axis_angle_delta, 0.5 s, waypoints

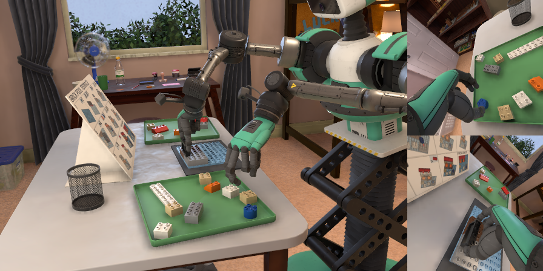R 567 -158 66, 2 1 -100, -3 -100 -1, 39, tips 15 10 124, 15 82 125, 6 45 62, -10 43 56, -22 42 51. L 519 210 99, 0 0 -100, -92 -39 0, 43, tips 15 -18 124, 24 -75 125, 6 -76 125, -10 -40 66, -22 -39 60. Base. Camera 830 966 459, -26 -92 -30, -96 29 -4

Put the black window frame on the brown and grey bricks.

right position: 0.0 0.0 -1.6; rotation: -0.15 0.98 0.12 0.2; gripper: 2.4; thumb: 0.1 2.0 -0.2; index: 0.2 -2.0 -0.2; middle: 0.0 0.0 0.0; ring: 0.0 -0.1 0.0; little: 0.0 0.0 0.0
left position: 0.1 0.0 -0.1; rotation: 0.21 0.98 0.03 0.1; gripper: 4.3; thumb: 0.0 0.0 0.0; index: 0.0 0.0 0.0; middle: 0.0 0.0 0.0; ring: -0.1 0.0 0.0; little: 0.0 0.0 0.0
base: 0.0 0.0 0.0
